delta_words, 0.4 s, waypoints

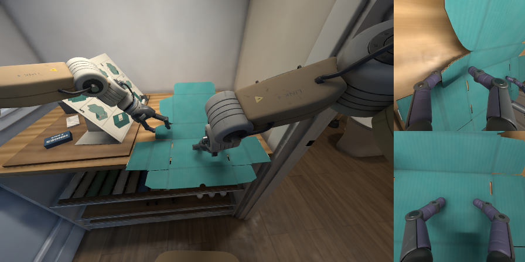R 48 395 359, -4 81 58, 100 -1 7, 55, tips 0 -36 146, 0 36 147. L -149 366 445, 46 84 28, 89 -46 -7, 36, tips 0 26 146, 0 -27 147. Base. Head 1 40. Camera 414, 0 65 76, 100 0 0

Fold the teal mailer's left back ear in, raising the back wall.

R down 6 tipnear 1 open 8t500496500i500504501 L right 11 up 15 near 13 tipaway 2 ccw 2 tipleft 7 close 6t500491500i500497500 B500500500 E499500
